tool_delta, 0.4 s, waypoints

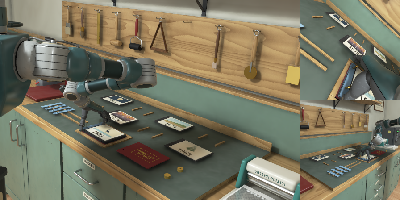R -225 572 1344, 0 100 6, 65 -5 76, 96, tips 13 -13 122, 24 127 113, 4 125 122, -15 127 113, -28 77 109. Base. Camera 612, 2 31 95, 100 -6 0

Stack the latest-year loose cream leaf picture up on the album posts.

R502510463500501500500t500501500i500500500m500501500r500499500l499501500 B500501500
